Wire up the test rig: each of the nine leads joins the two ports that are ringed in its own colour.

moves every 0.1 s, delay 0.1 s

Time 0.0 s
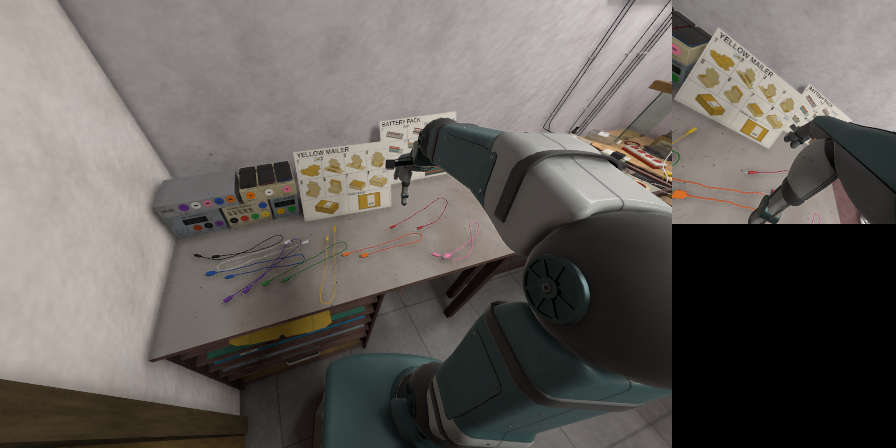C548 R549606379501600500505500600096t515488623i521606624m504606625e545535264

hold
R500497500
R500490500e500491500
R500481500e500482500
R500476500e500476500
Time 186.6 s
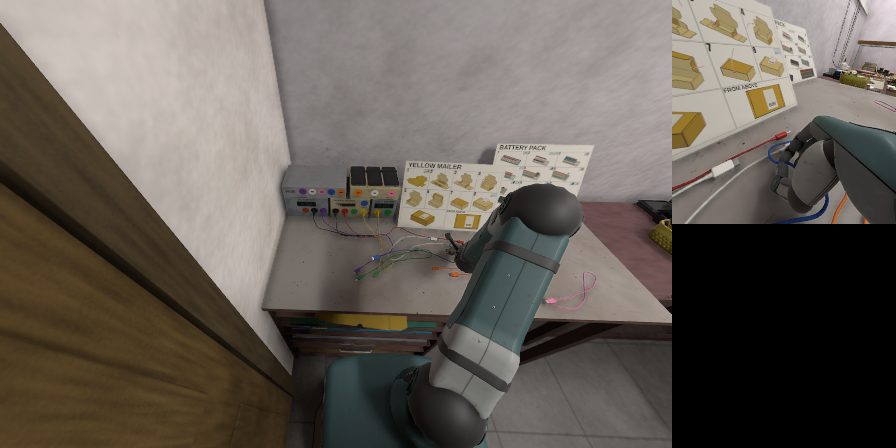C548 R618688383481582554594500533000t518538606i519550608m507544567e582566312

Rm500500497
hold
Rm500501498
hold
R501499500
R506496499
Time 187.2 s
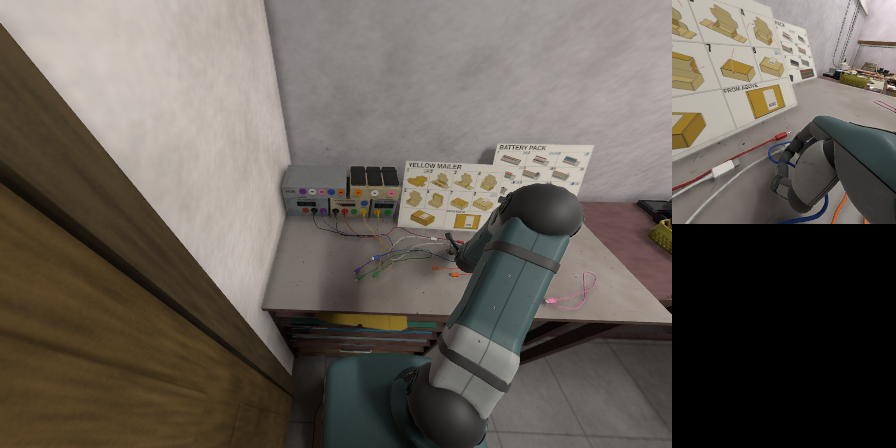C548 R618687383481582554594500533000t518538606i519550608m507545563e582566312

R513493497499501499500
R524491495498502499500
R533491495497503499500
R537492495496503498500
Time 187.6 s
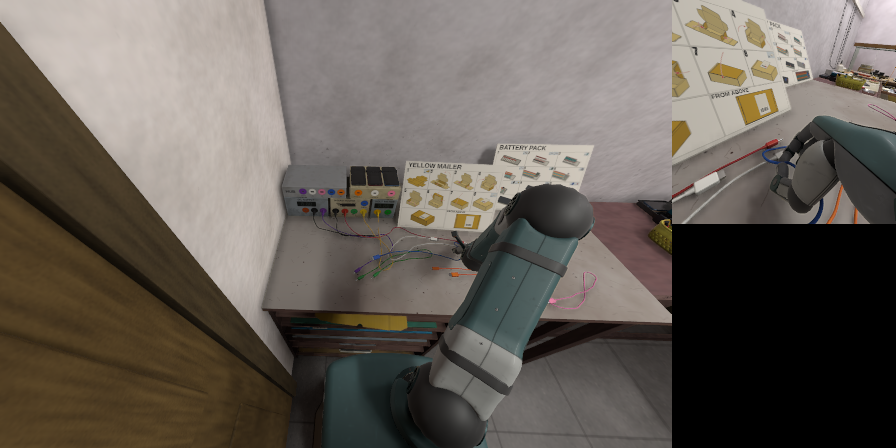C548 R625685382483583553595500531000t518538606i519550608m507545563e583565310

R538494495495502498500
R539495495494501498500
R539496495494501498500
R540497495495501498500
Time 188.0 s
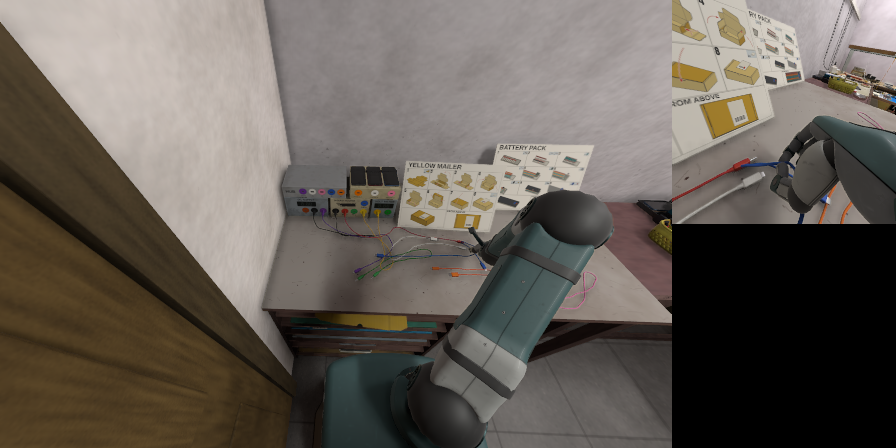C548 R640682380487587547596500528000t518538606i519550608m507545563e587565307

R539498495495501498500
R539498496494500498500
R539498495494500498500
R540498496494500499500
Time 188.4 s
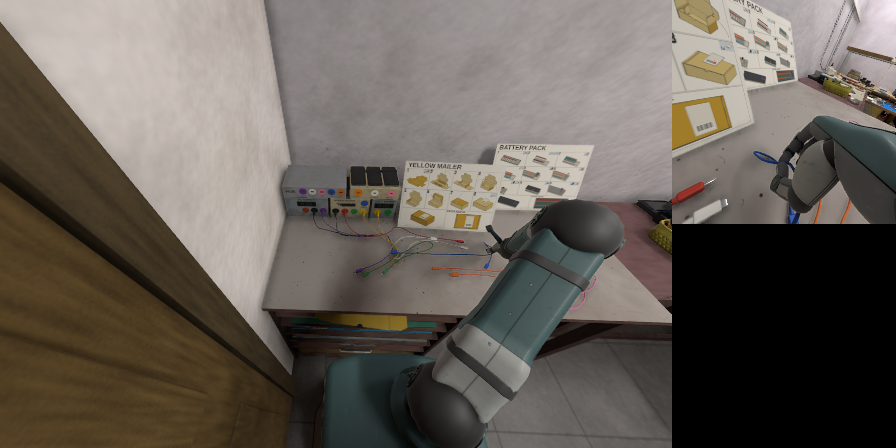C548 R656682379489591540596500528000t518538606i519550608m507545563e593569306

R538498496495500499500
R531498497496500499500
R523499497497499499500
R513500498
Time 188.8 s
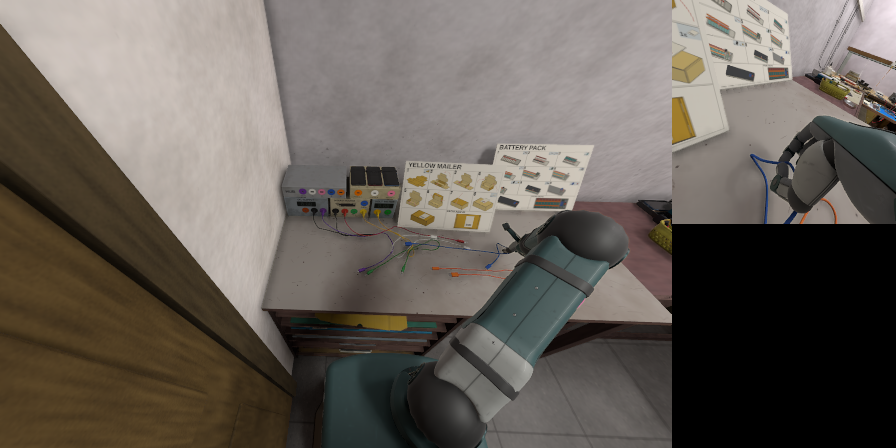C548 R669681377490593534596500528000t518538606i519550608m507545563e598574305

hold
R500500499500500500500
hold
hold
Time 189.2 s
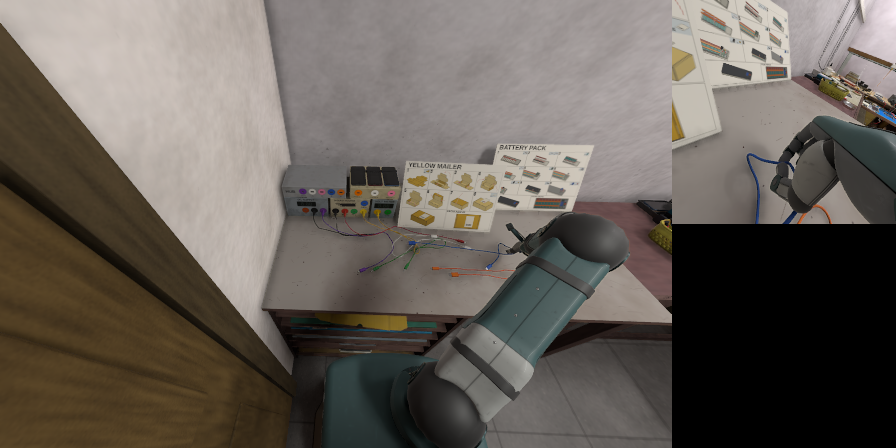C548 R672681377490594533596500528000t518538606i519550608m507545563e600575304

hold
hold
hold
R496492501
R492483500500499500500
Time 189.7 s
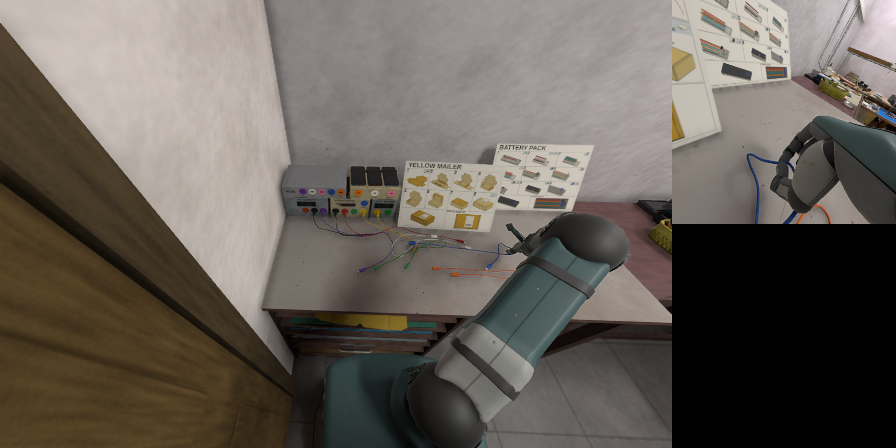C548 R672681376490594533596500528000t518538606i519550608m507545563e600575304

R487471500500498500500
R482463499500498500500
R479458499500498500500
R478458499500497500500
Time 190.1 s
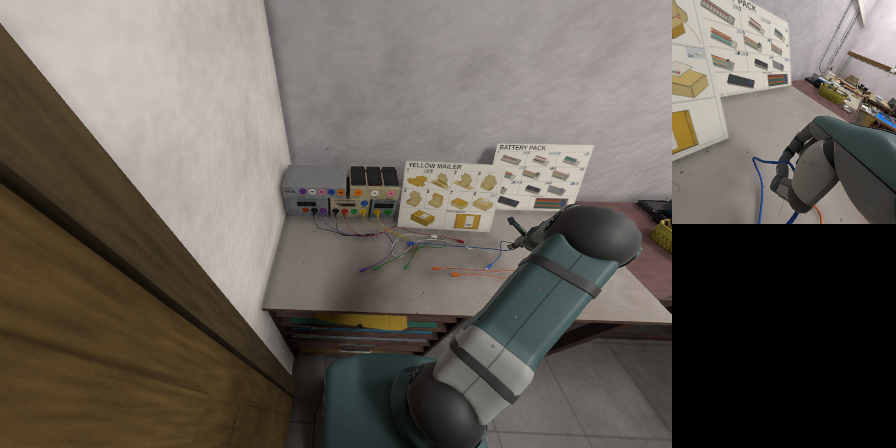C548 R668673376490594533596500530000t518538606i519550608m507545563e595567302

R477459500
R477459501499497501500
R476459501499497501500
R474459501500496500500
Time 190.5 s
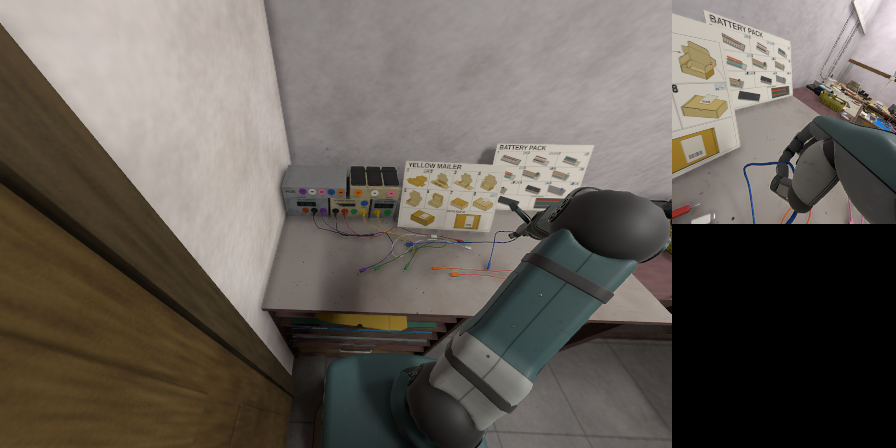C548 R658654376489594532594500533000t518538606i519550608m507545563e586556296

R473460501500496500500
R472461501500496500500
R471463502500496501500
R469464502500496501500
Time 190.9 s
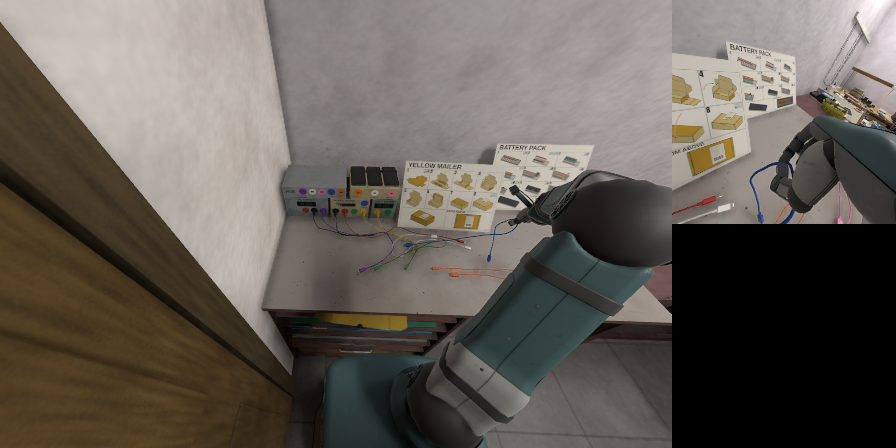C548 R649640376488594532593500537000t518538606i519550608m507545563e576547289

R467466502500495501500
R465467503500494500500
R464470504499494500500
R462471504499494501500
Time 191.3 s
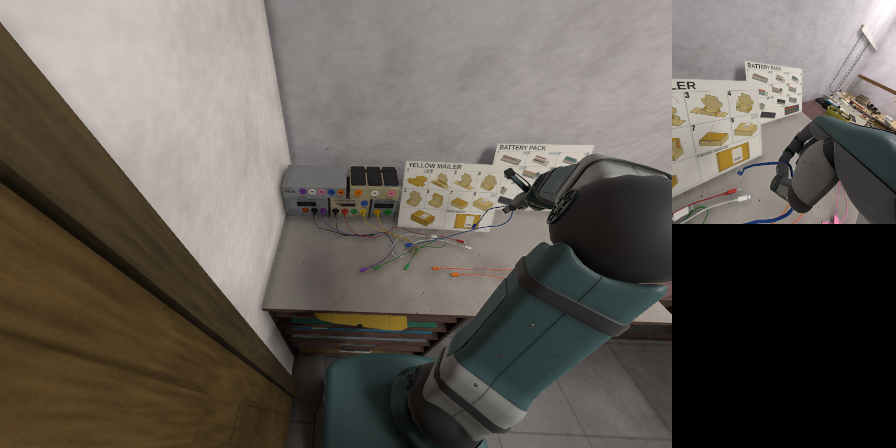C548 R635624376486594531590499544000t518538606i519550608m507545563e566541282

R462470504500494501500
R463469504500494500500
R465468504500494500500
R467466504500494500500
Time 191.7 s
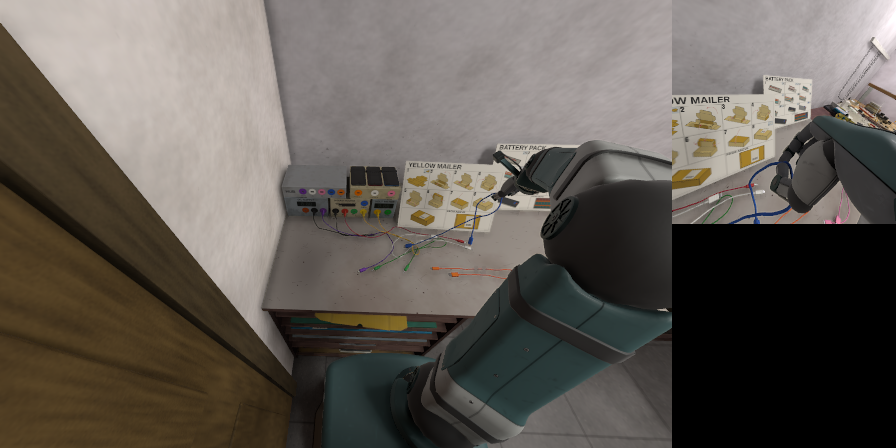C548 R620611377483594529586500551000t518538606i519550608m507545563e558537275

R470463503500494500500
R474460502500495501500
R485458500
R498456497500500501500
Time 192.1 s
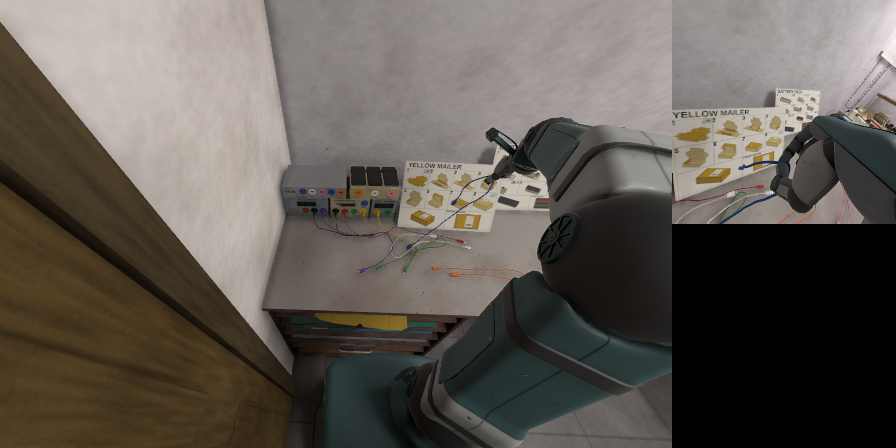C548 R608597378481594528582500558000t518538606i519550608m507545563e552536269

R513459494500503500500
R524464491500505500500
R532470489500507500500
R535474489500507500500
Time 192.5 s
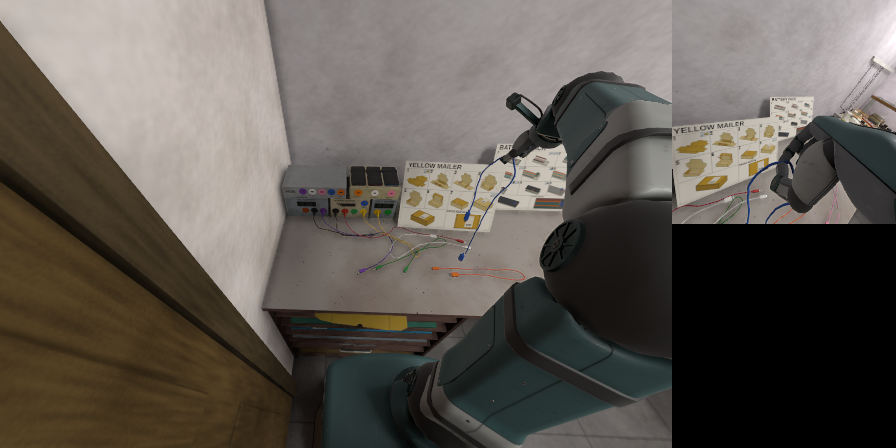C548 R612580376482594528583500555000t518538606i519550608m507545563e552536268

R530481490500506500500
R523487493500505500500
R513494496
hold
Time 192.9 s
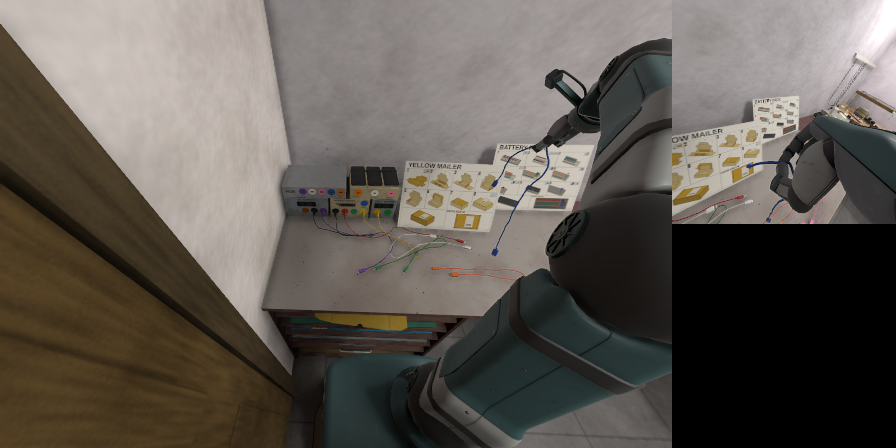C548 R623571372484594530588500548000t518538606i519550608m507545563e555536270

R501500499
hold
hold
hold
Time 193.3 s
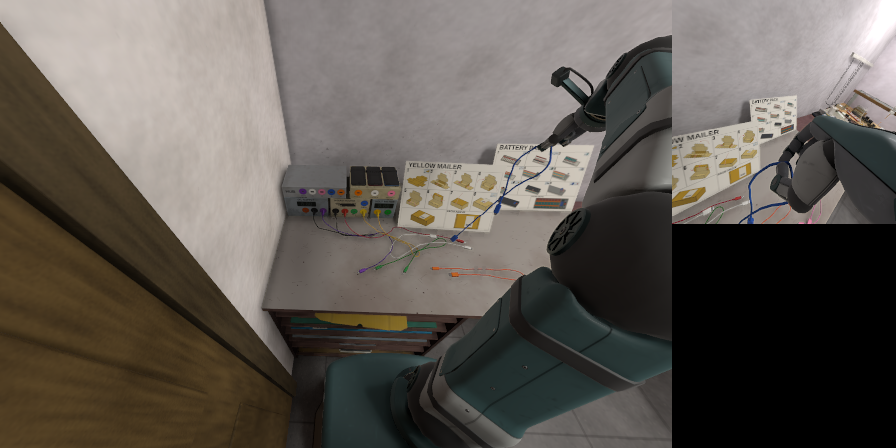C548 R625571372484594530588500547000t518538606i519550608m507545563e555536270

hold
hold
hold
hold
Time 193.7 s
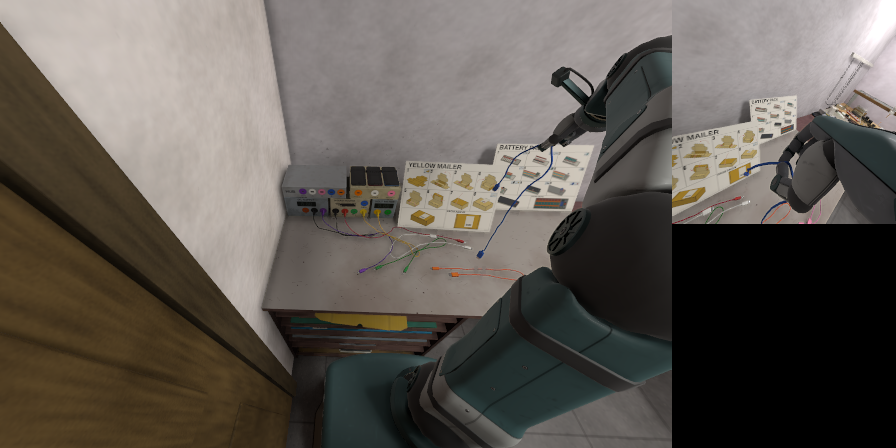C548 R625571372484594530588500547000t518538606i519550608m507545563e555536270

hold
hold
hold
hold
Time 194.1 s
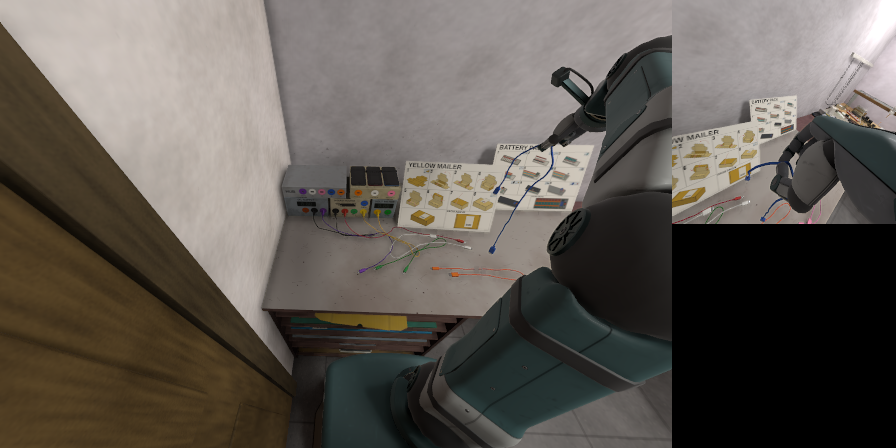C548 R625571372484594530588500547000t518538606i519550608m507545563e555536270

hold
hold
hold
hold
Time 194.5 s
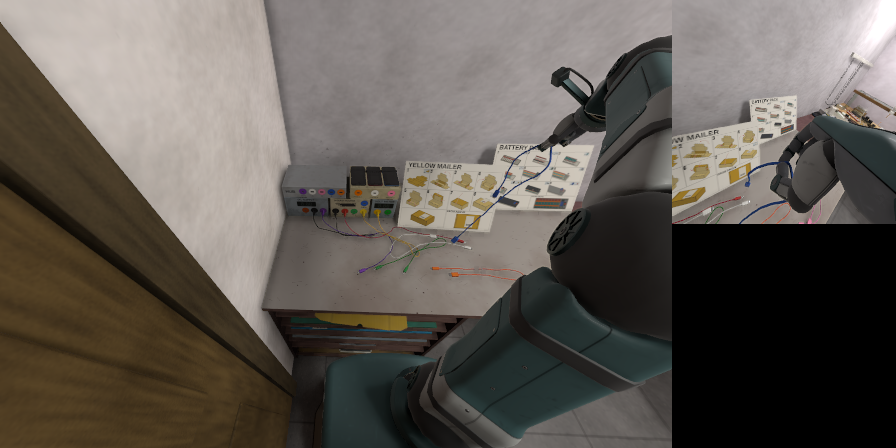C548 R625571372484594530588500547000t518538606i519550608m507545563e555536270

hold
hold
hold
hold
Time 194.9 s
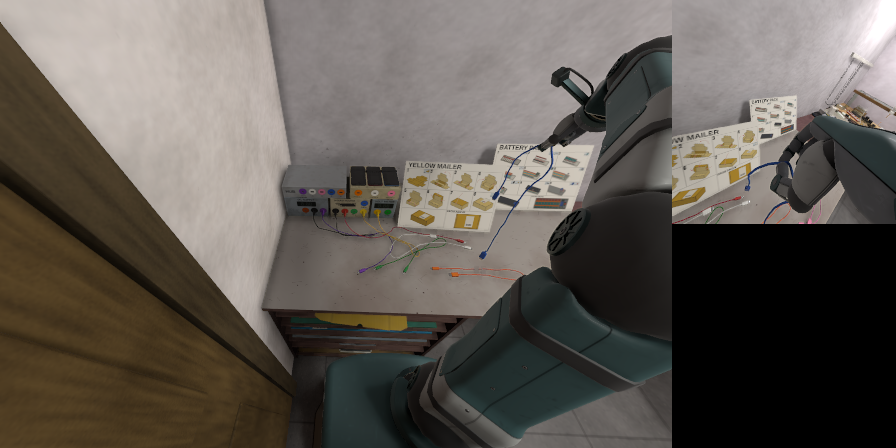C548 R625571372484594530588500547000t518538606i519550608m507545563e555536270

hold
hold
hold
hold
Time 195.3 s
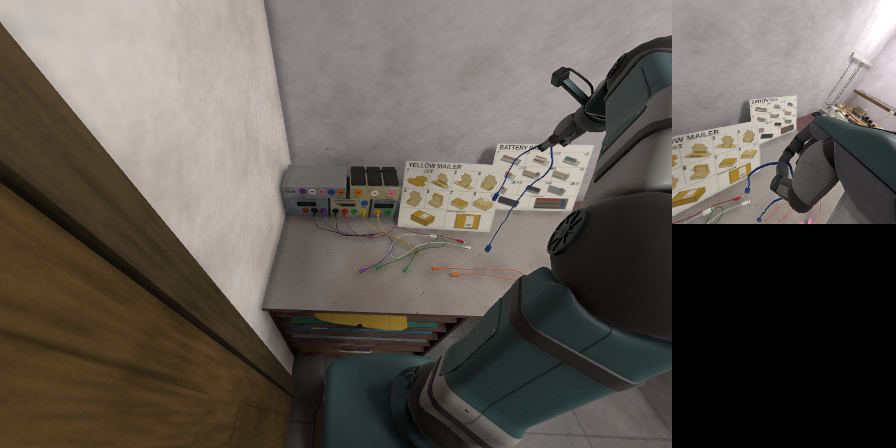C548 R625571372484594530588500547000t518538606i519550608m507545563e555536270

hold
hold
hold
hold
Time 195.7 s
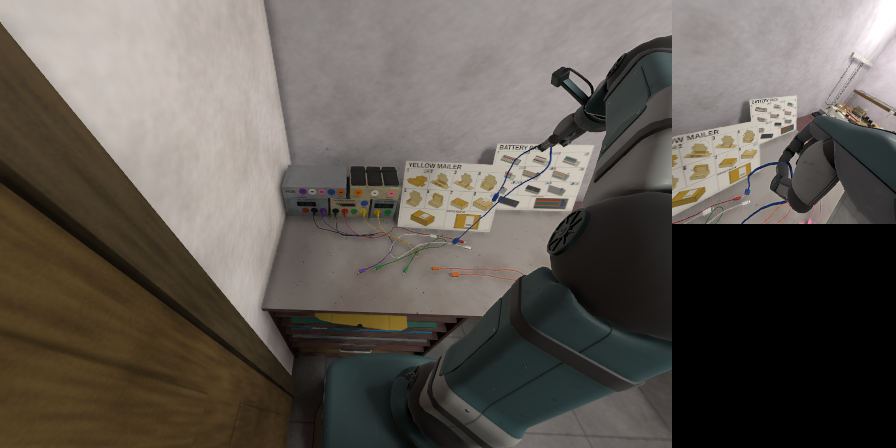C548 R625571372484594530588500547000t518538606i519550608m507545563e555536270

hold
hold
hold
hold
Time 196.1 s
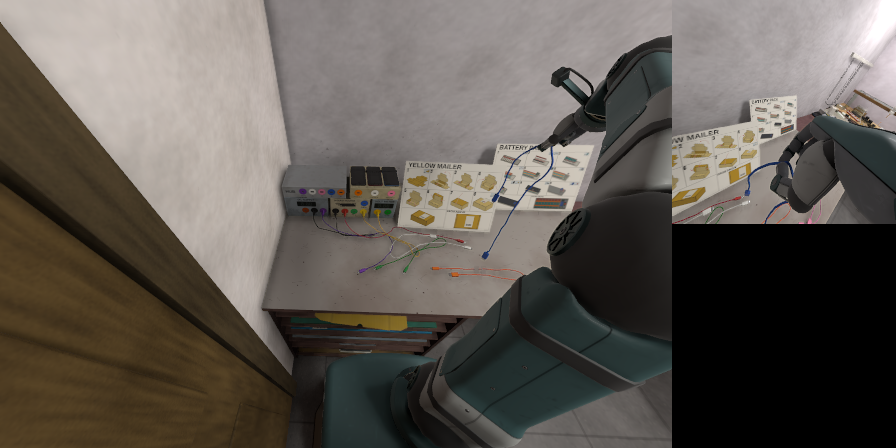C548 R625571372484594530588500547000t518538606i519550608m507545563e555536270

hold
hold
R509501499500502500500
R519502498501504500500
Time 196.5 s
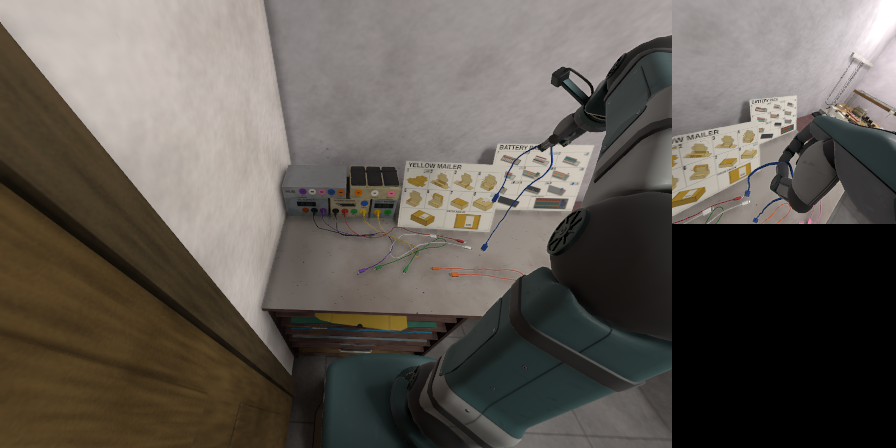C548 R625571372484594530588500547000t518538606i519550608m507545563e555536270

R532503498502507500500
R542504497503508499500
R549506496503510499500
R551506495504510499500
